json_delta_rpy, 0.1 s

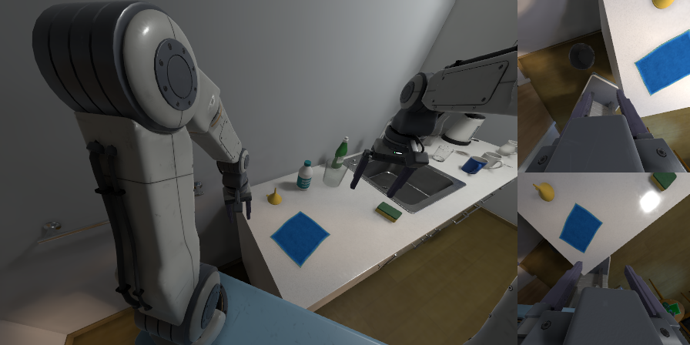R 660 -142 394, 0 0 -100, 0 -100 0, 80. L 551 216 229, -1 1 -100, 56 -83 -1, 48. Camera 240 30 729, 72 27 -64, 35 -94 0

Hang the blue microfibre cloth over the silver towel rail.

{"left": {"position": {"x": 7.4, "y": -19.4, "z": -10.9}, "rotation": {"roll": 0.0, "pitch": 0.1, "yaw": 2.3}}}
